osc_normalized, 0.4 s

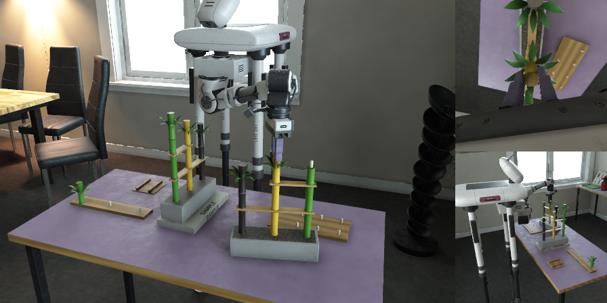R 668 447 337, 0 0 -100, -81 -59 0, 23. Base. Camera 1715 819 761, -83 -43 -35, -45 89 -1

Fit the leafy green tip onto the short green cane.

[-0.001, 0.000, 0.005, 0.000, 0.000, 0.000, 0.37, 0.000, 0.000, 0.000]
